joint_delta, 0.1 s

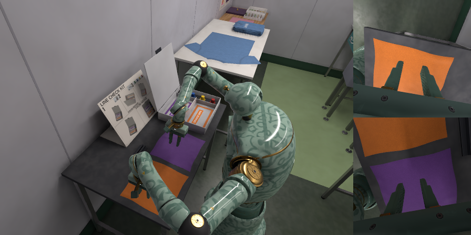R joints 135 14 -111 109 -88 73 -12, 450 9 911, 4 14 -99, 98 -22 1, 32. L joints 128 61 -109 107 135 -108 -24, 508 323 906, -2 1 -100, 98 -22 -2, 36. Torso joints 187. Base. Camera 315 759 1765, 13 -74 -66, -97 -22 6

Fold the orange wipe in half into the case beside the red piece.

R488374507365523556470500 L492499504493497506487500 B500500500
